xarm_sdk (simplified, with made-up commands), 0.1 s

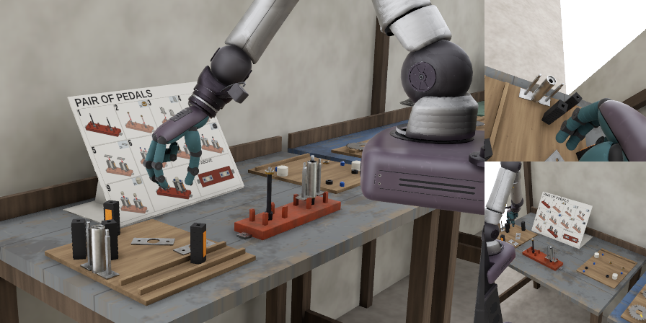R 497 126 945, 1 1 -100, 67 74 1, 35, tips 15 22 125, 24 72 125, 6 72 125, -10 40 66, -21 39 60. Base. Camera -82 1117 1261, 40 -89 -24, -91 -41 1
arm.set_servo_cartesian([496.8, 125.5, 945.0, 179.2, 0.1, 138.1])
arm.set_gripper_position(312)
arm.move_thumb(15.1, 21.9, 124.6)
arm.move_index(23.8, 72.0, 125.3)
arm.move_middle(6.1, 72.2, 125.3)
arm.move_ring(-9.9, 40.4, 65.7)
arm.move_little(-21.1, 39.4, 59.8)
base.move(0.0, 0.0, 0.0)

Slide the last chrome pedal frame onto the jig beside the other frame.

arm.set_servo_cartesian([521.8, 180.6, 937.4, 179.8, 0.0, 149.9])
arm.set_gripper_position(315)
arm.move_thumb(15.0, 21.0, 124.5)
arm.move_index(23.6, 72.4, 125.1)
arm.move_middle(6.2, 72.6, 125.4)
arm.move_ring(-9.6, 40.3, 65.7)
arm.move_little(-21.4, 39.4, 59.9)
base.move(0.0, -0.1, 0.0)
